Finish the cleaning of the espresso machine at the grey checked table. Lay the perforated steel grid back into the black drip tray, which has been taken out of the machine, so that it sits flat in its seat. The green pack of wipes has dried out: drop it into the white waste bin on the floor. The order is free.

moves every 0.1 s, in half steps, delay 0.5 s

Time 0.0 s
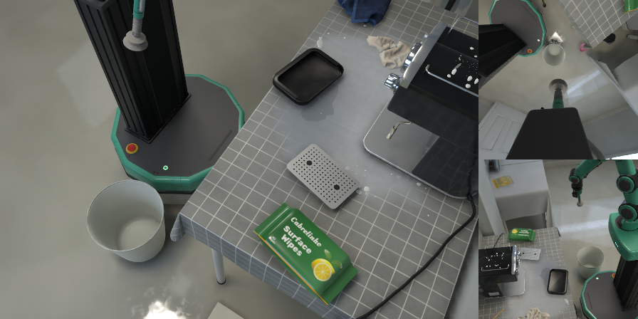C560 R452634389473596490532499405040e457514451

hold
R500504500
R500516500e500516500
R500532500e500534502
R500546500e500546500
R500552500e501548494
R500552500e501546494
R498546500e500544498
R500542500e500542500
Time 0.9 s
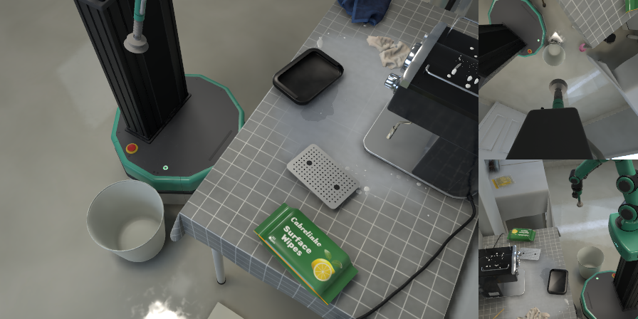C560 R452639389473596490532500405040e458518451

R500540500e500542502
R500542500e500544500
R500542500e500542500
R500540500e500540502
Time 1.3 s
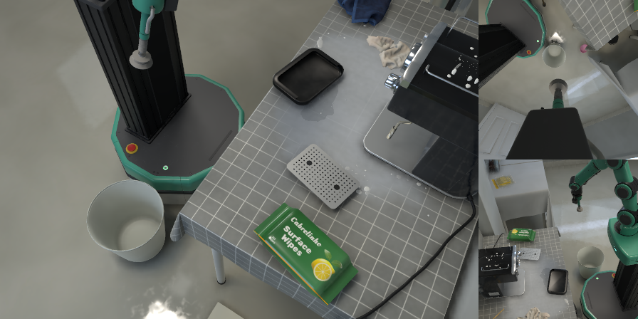C560 R452650389473596490532500405040e458527450

R498530500e497538509
Re497524509
hold
hold
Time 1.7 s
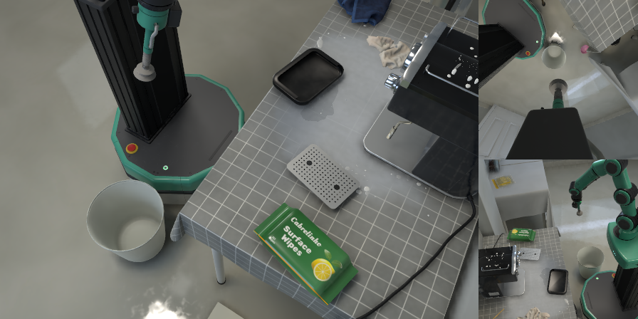C560 R452658389473596490532500405040e458536450

R500502500
hold
R502502500
R508504499497498494500
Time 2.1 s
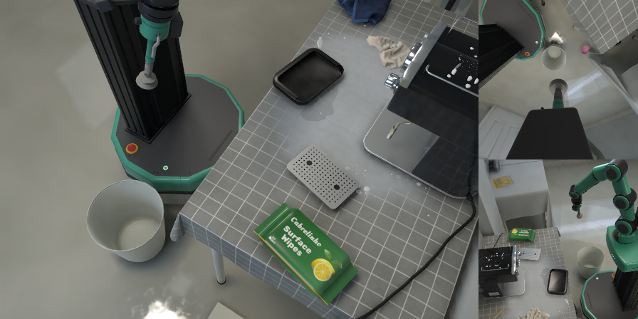C560 R452661389473596490532499405040e457541452

R517508495496498489500
R527512493492496479500
R533516490491496471500
R539516489488494468500
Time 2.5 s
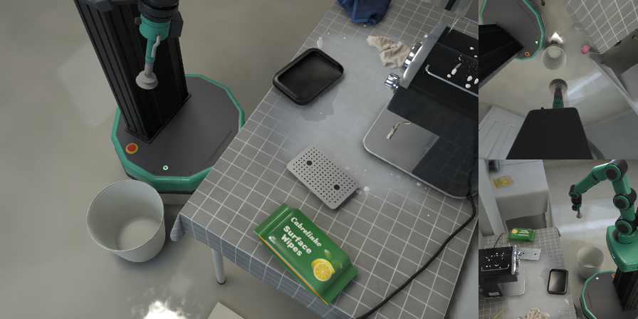C560 R453662389473596490532499405040e458541451

R544518486486494466500
R554524484477494474500
R563528478468496481500
R572530481465496484500
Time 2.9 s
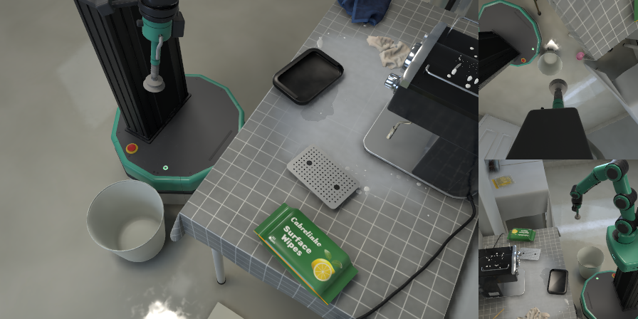C560 R458664388486598485534491406040e456541453

R573530479465498484500e521518484
R579534477466498482500
R595538475472496479500
R605540473480496477500
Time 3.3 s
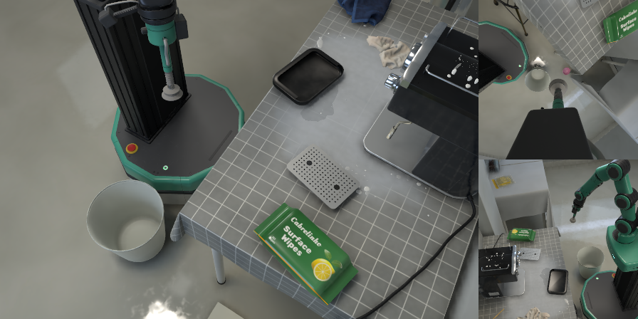C560 R468669384505595470534470411040e456541452

R606546471486498478500
R606546471494500481500
R606544471501500482500
R604542471508500486500
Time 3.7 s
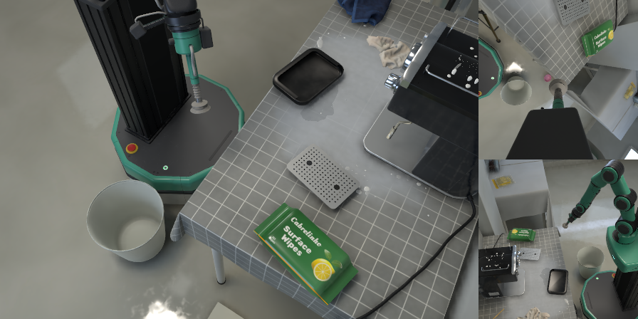C560 R488677379519583448530445422040e462546446

R601544472515500491500
R594540471524502498500
R579536476529504505500
R560524481528504507500
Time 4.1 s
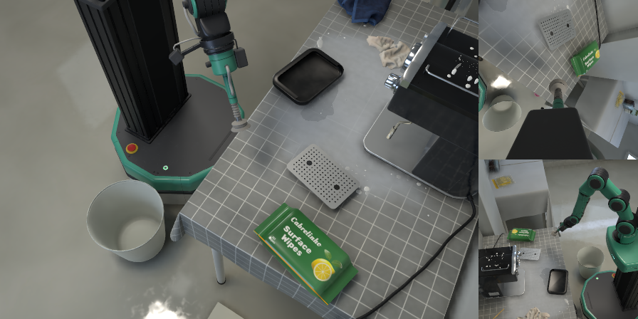C560 R507685373528579445523439424040e475557436

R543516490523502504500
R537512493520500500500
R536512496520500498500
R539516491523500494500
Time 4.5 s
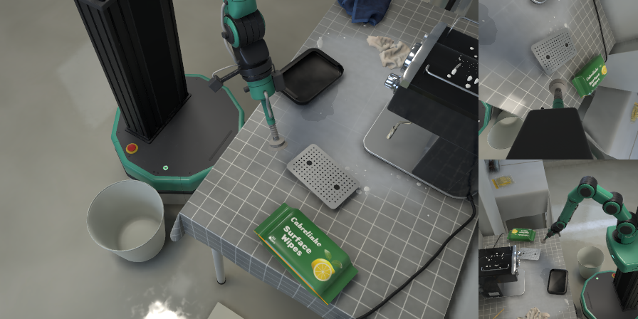C560 R527694368528586458521451415040e485567430

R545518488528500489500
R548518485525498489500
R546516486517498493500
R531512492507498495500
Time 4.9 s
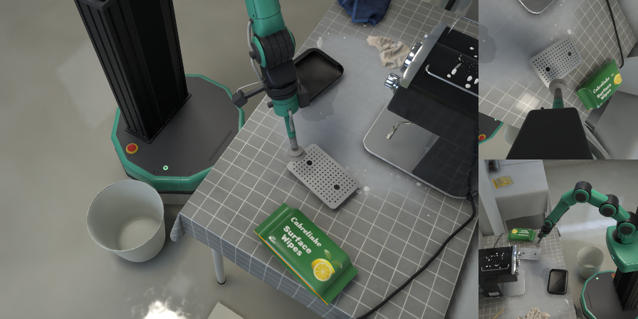C560 R535697365526592471520466408040e488573426

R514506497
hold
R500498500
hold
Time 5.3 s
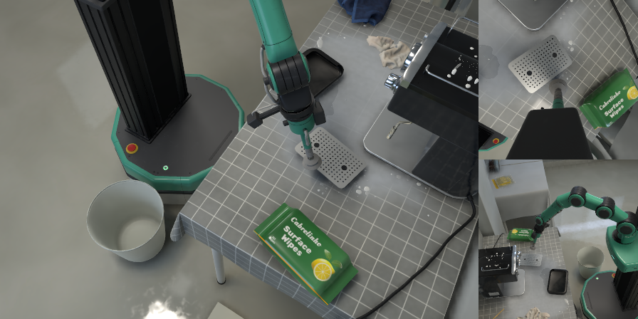C560 R545701363531594487520481404040e491584421

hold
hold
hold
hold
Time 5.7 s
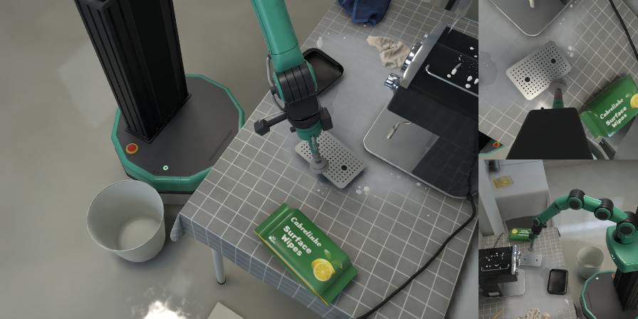C560 R547702362532594488520481404040e491586420

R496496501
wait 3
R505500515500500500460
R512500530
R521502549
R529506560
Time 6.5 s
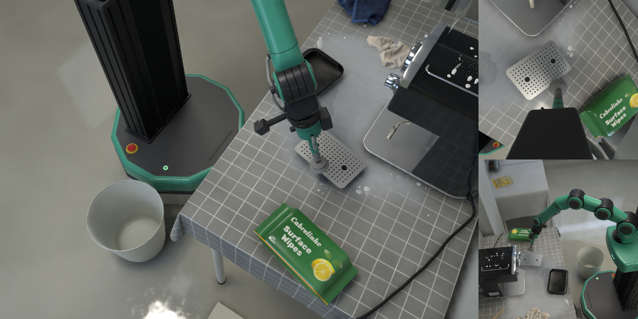C560 R547702362532594488520481404040e491586420

R531524547
R527540528
R518542509
R512532500
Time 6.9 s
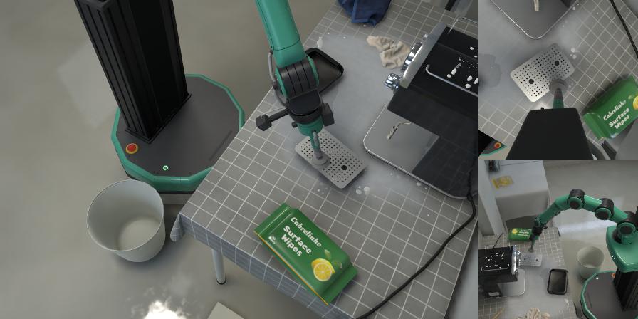C560 R549702368532594488520481404000e493584422

R508524497
R506520499
R502516500
R500504500
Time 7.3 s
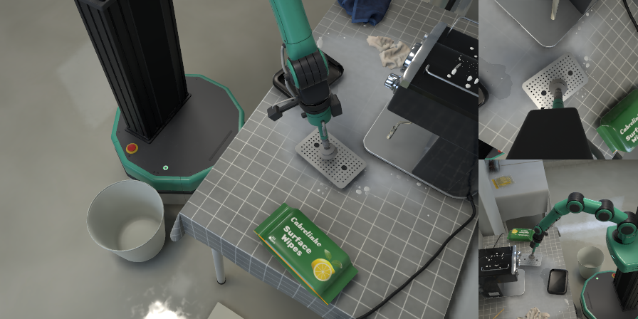C560 R555709375532594488520481404000e498588424

R498492500
R504474499
R505454503
R502440512
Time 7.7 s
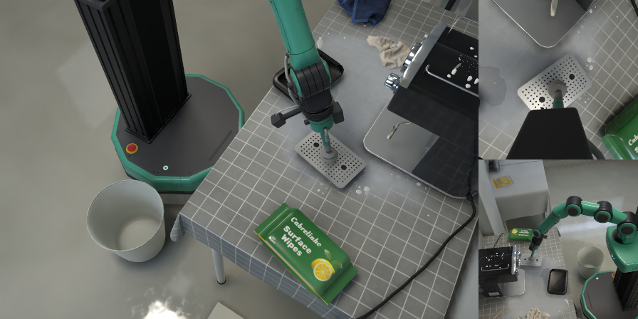C560 R557713374532594488520481404000e499592424

R499444518
R499456518
R500476512
R503490504
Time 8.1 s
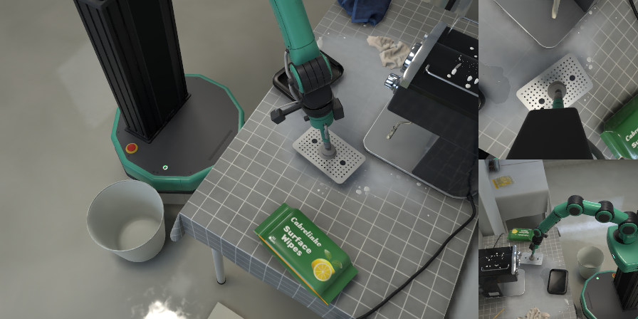C560 R556708375532594488520481404000e499588425

hold
hold
R501500496499500496500
hold
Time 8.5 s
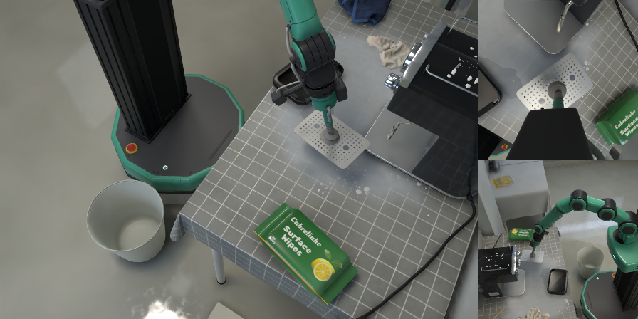C560 R556698379531594488520481404000e497579429

hold
hold
hold
R506502497
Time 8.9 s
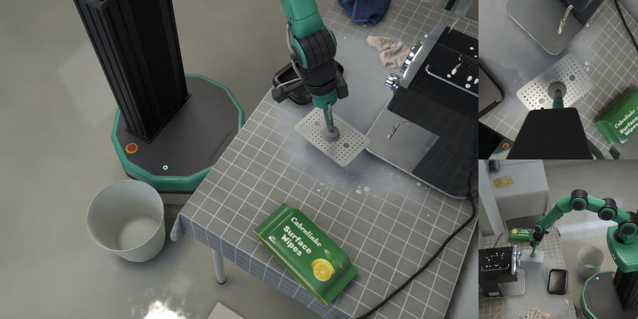C560 R556698379532594488520481404000e497579429

R507504495
hold
hold
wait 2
R498498511498504498500
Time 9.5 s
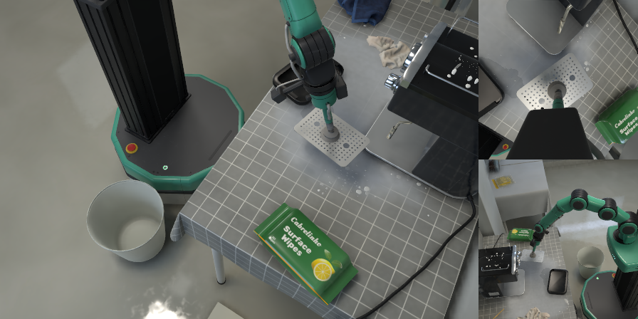C560 R556698379532594488520481404000e497580429

R492498524498508498500
R489496530494518501500
R489498528492526503500
R489496530492532499500
R490496534492534491500
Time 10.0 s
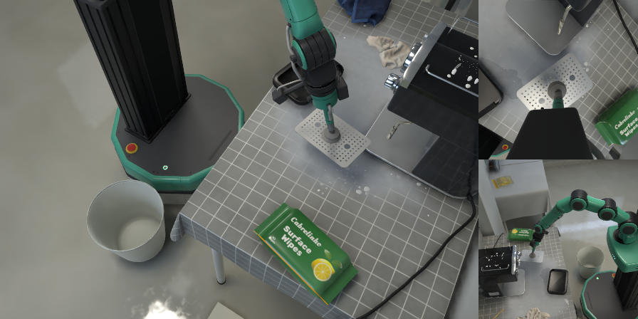C560 R556698380532594488519481404000e497579429

R491496538497534482500
R490498536500532478500
R490498532500530476500
R490498536501530473500
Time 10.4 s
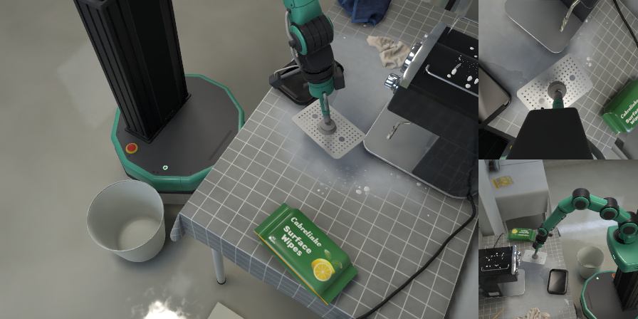C560 R554698386528594480506478403000e498573435

R493498538501528471500
R490498536503528471500
R492498534503526471500
R492500536507526472500
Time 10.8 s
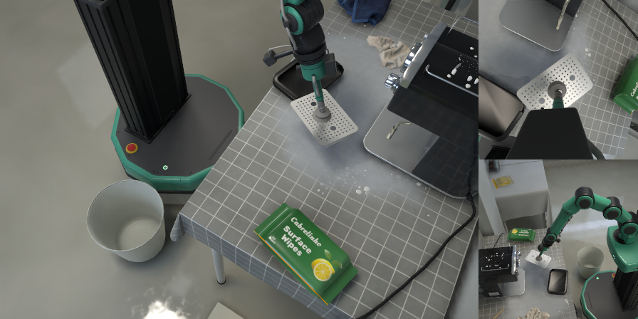C560 R551697394534589470477477405000e497568440

R491500538510528476500
R491500540515528481500
R493500538521526490500
R495502538526526499500
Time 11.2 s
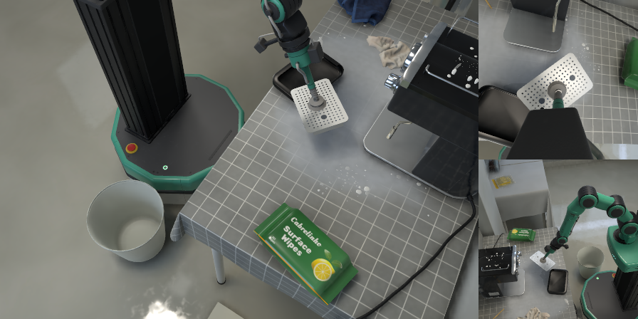C560 R549696402543583466457485411000e497566444

R496500535527526505500
R499502537528524507500
R500502535526524509500
R502504532525524514500
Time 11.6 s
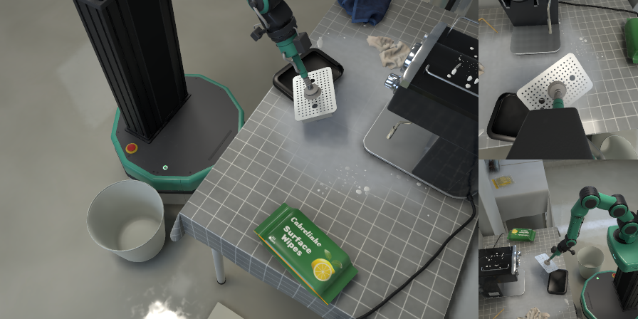C560 R546696411548580465438503422000e497565447

R504504534526524518500
R504506534524522518500
R506506531522522518500
R505510530518524521500
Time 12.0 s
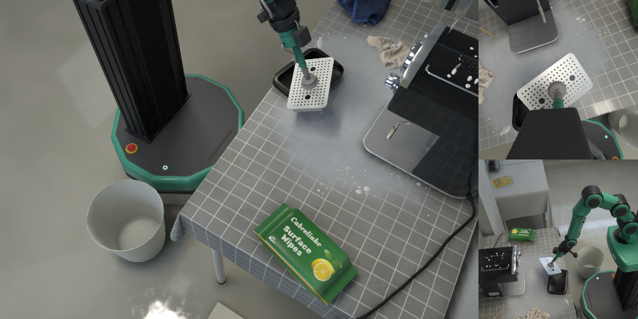C560 R546696419539589475425515436000e497562451

R505510526511524525500
R507508525501524526500
R507506525489522528500
R508506523478520526500
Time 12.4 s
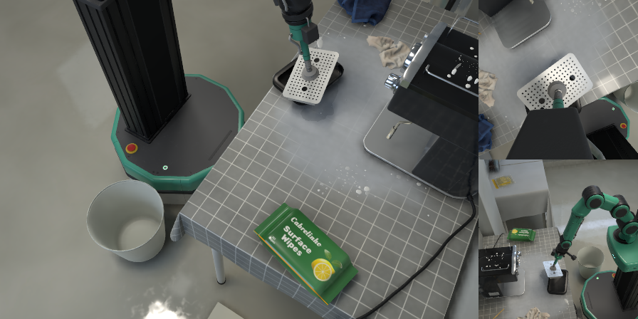C560 R547697427524596487414515452000e499562453

R508510519476520523500
R507518517477518518500
R506530513486512511500
R504538509493504505500
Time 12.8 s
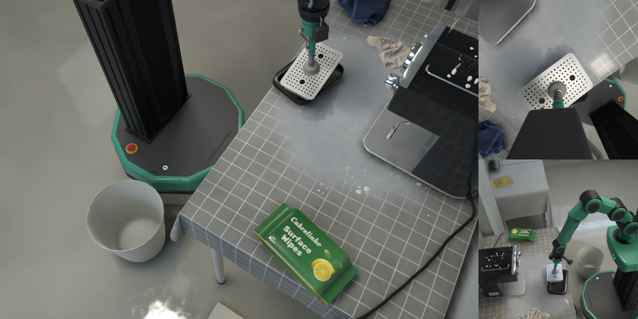C560 R548699432507599489406503466000e506565457

R501528504
R500514500
R502504498
hold
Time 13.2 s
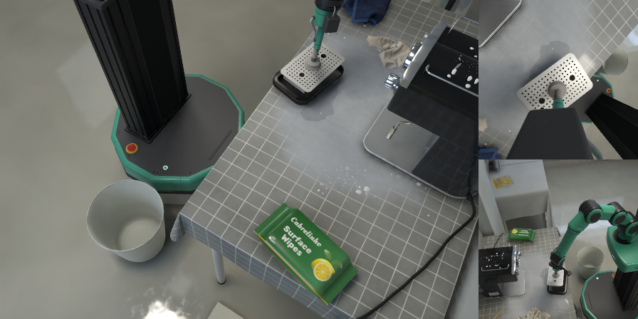C560 R549703437489596475403484480000e513572464

hold
hold
hold
Re492502501
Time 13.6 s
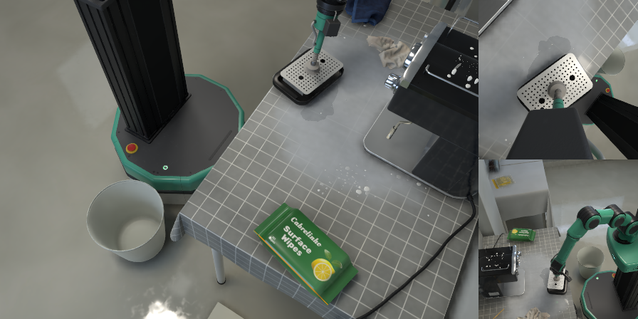C560 R549707437489596475403484480000e515575464

R500500498
hold
R500500498
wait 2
R502512502
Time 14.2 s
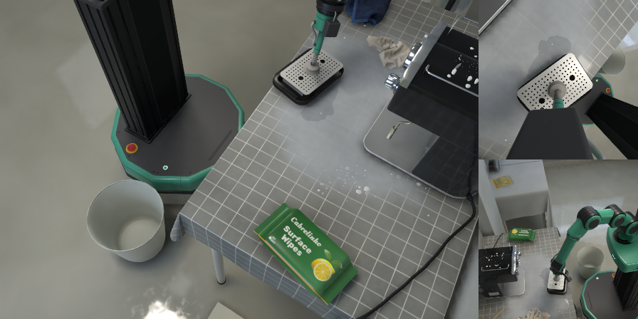C560 R549707437489596475403484480000e515575464

R503524506
R503530506
R502526502
R500518498
R502508498502500500530
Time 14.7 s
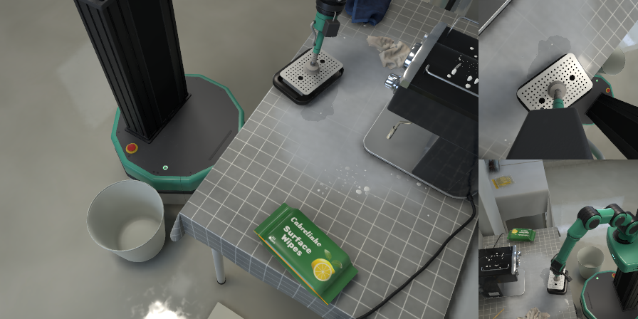C560 R549708438489596475403484480000e515576465

R500504498500500500500
hold
hold
hold
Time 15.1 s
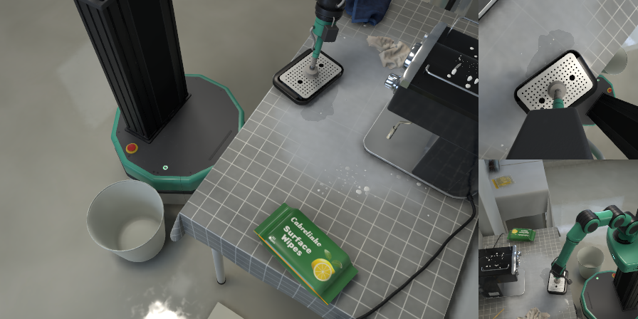C560 R550712439489596475403484480000e517579465

hold
R500482500
R500462498
R499442486507504493500
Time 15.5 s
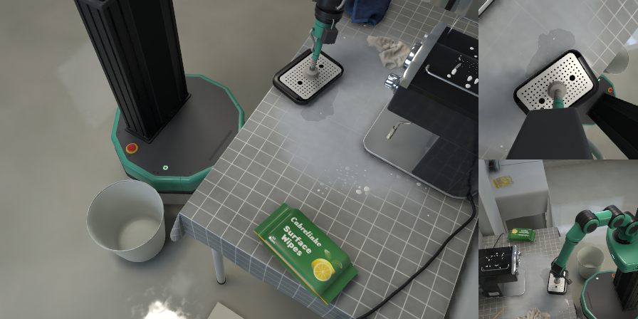C560 R550713438489596476403484480040e517579464

R492438467514510487500
R488448447519516482500
R487468437521520482500
R487478431518522478500
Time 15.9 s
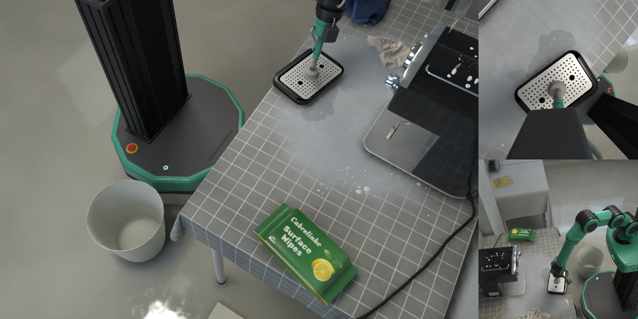C560 R550708438490596476403485480040e516577465

R486482431514520475500
R485484440501518471500
R487486450489514472500
R490488455481514471500
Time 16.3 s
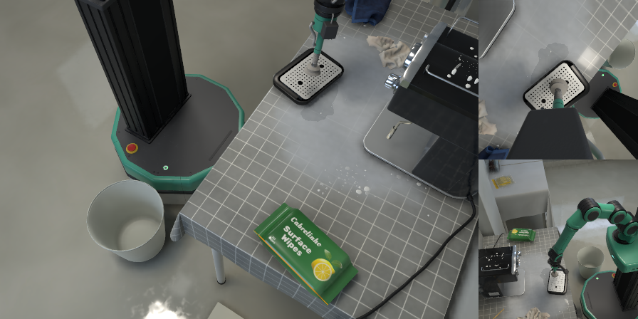C560 R549699429499599488401497488040e507567456

R491490459481512471500
R491492459481512471500
R488492457479512471500
R488492455479512471500
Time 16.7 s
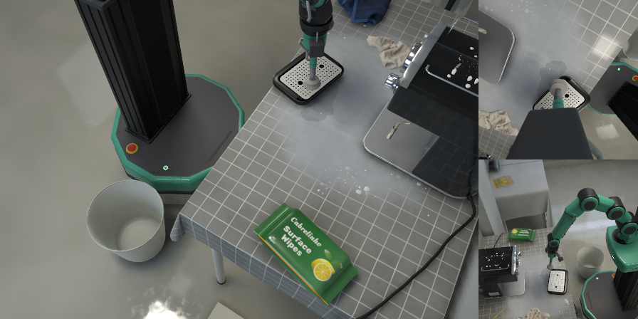C560 R546696415519597487402519502040e498563448

R487490450479512473500
R486488433482516477500
R482486414486522480500
R480486400494526487500
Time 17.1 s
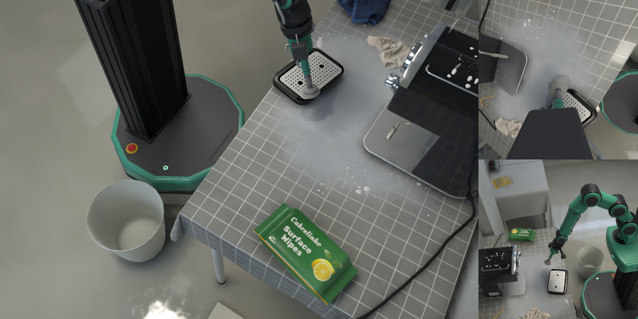C560 R545695408534590473407537506040e494562447

R477488394499526492500
R476490391499524494500
R476494391499524494500
R478494390499524494500
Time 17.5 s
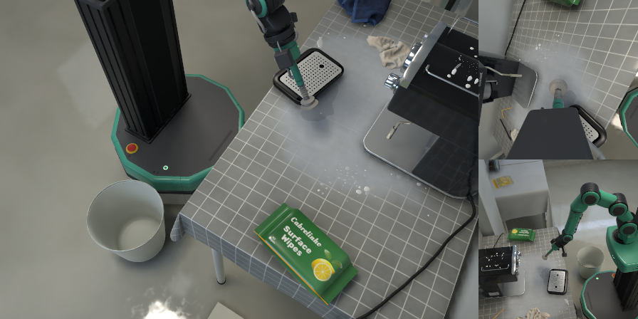C560 R542692394544579458416553511040e491564442

R476496392501522496500
R476500392504520499500
R477502396511520502500
R481504406519518507500
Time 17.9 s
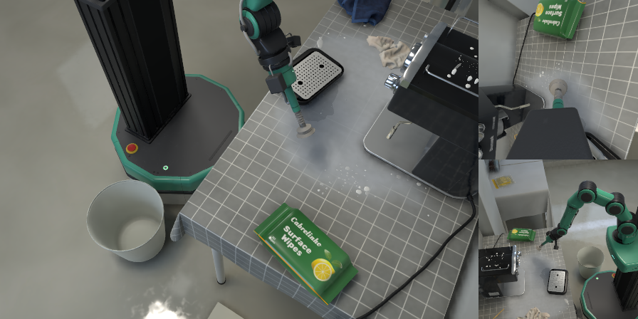C560 R537690368540576449423558527040e487568434

R481504418525516512500
R481504420529514513500
R479506418526514511500
R483506430518510509500
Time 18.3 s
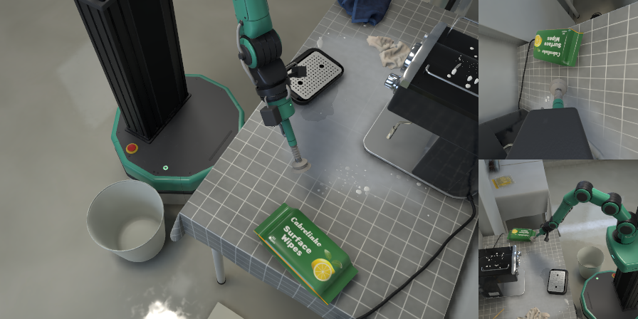C560 R533691346532580448428556541040e485574425

R486506448509508504500
R490500469
hold
hold
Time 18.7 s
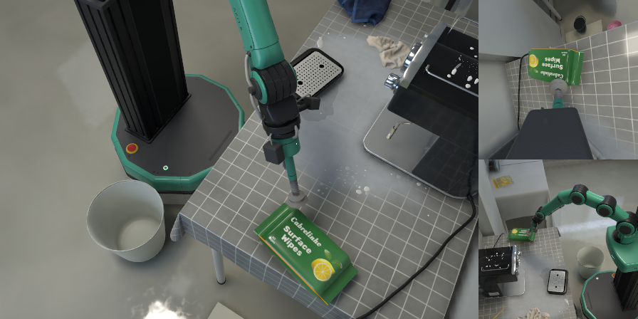C560 R530692331521590461428541556040e485586416

R500498502
hold
hold
hold
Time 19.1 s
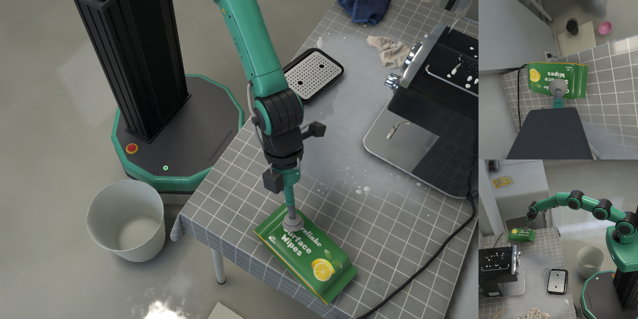C560 R528693324518592464430537560040e484595412

hold
R498496502
R497496505
R497496505
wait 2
R503510495500500500460
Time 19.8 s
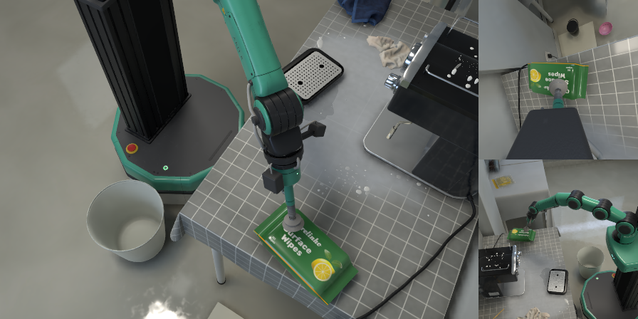C560 R528693324518591464430538560040e484595412

R508522488
R513536483
R514538479
R511536484
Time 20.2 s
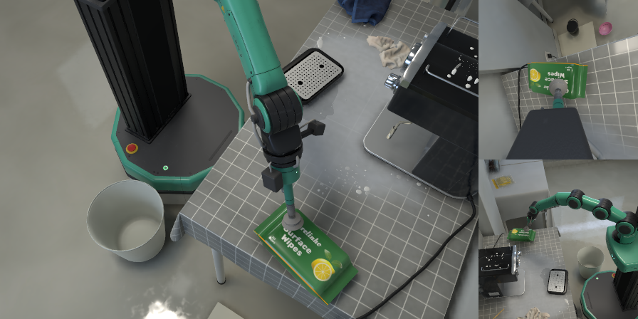C560 R528693324518591464430538560040e484594413

R508528486
R504522491
R503520493
R500514498
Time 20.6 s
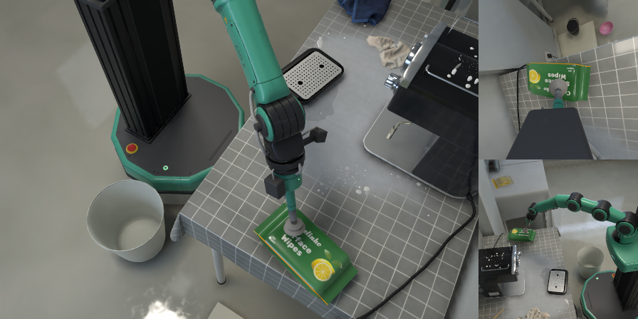C560 R531699321518592464429537560000e485605411

hold
R500496498
R503488491
R503462491
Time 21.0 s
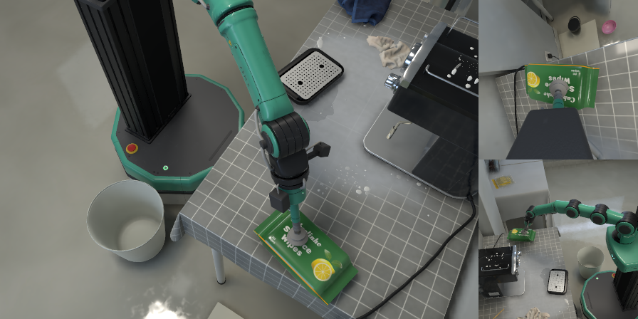C560 R532704318518591464430538560000e486615410

R500440500
R494438511
R491456518
R496476509
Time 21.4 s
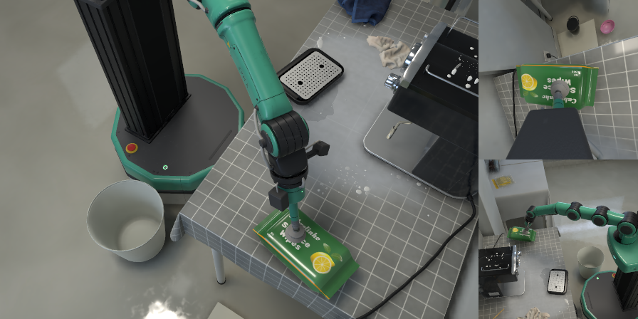C560 R531703320517592465429536561000e486617410

R500492500
R501500496498500498500
hold
hold
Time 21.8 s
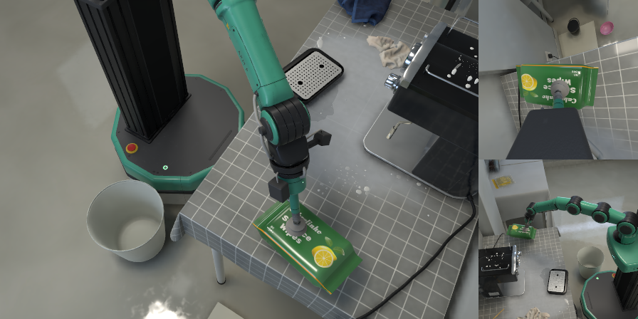C560 R530693322518592464429537560000e485600411

hold
hold
hold
R503500493497500496500
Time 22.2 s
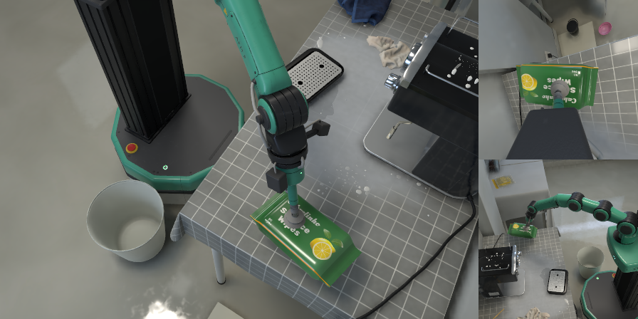C560 R529691323518592464429537560000e485598412

R504502491
R504502489
hold
hold
hold
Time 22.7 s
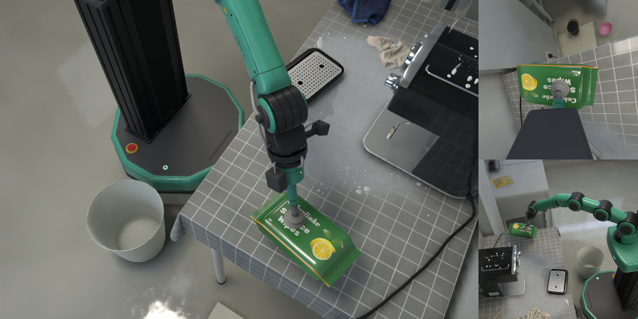C560 R530691323518591464430538560000e485598412

R489496506496502499500
R473490519493504497500
R452480535491506496500
R434472551491508494500
